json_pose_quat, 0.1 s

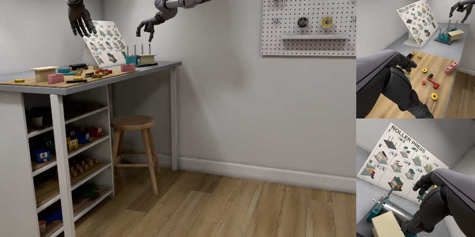R 437 -274 970, 32 15 -94, 90 28 35, 72, tips 15 3 124, 24 90 126, 5 90 125, -11 41 66, -27 38 59. L 159 199 1003, -11 -40 -91, -98 21 3, 96, tips 15 12 123, 26 -105 124, 5 -106 125, -16 -106 122, -40 -102 103. Base. Camera -1283 916 998, 74 -62 -24, -64 -76 -1
{"right": {"position": [0.437, -0.274, 0.970], "rotation": [0.086, 0.581, 0.795, 0.154], "gripper": 0.072, "thumb": [0.015, 0.003, 0.124], "index": [0.024, 0.090, 0.126], "middle": [0.005, 0.090, 0.125], "ring": [-0.011, 0.041, 0.066], "little": [-0.027, 0.038, 0.059]}, "left": {"position": [0.159, 0.199, 1.003], "rotation": [0.176, 0.615, -0.759, 0.124], "gripper": 0.096, "thumb": [0.015, 0.012, 0.123], "index": [0.026, -0.105, 0.124], "middle": [0.005, -0.106, 0.125], "ring": [-0.016, -0.106, 0.122], "little": [-0.040, -0.102, 0.103]}, "base": [0.000, 0.000, 0.000]}

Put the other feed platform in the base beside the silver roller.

{"right": {"middle": [0.005, 0.091, 0.125], "ring": [-0.012, 0.041, 0.065]}, "base": [0.000, 0.000, 0.035]}
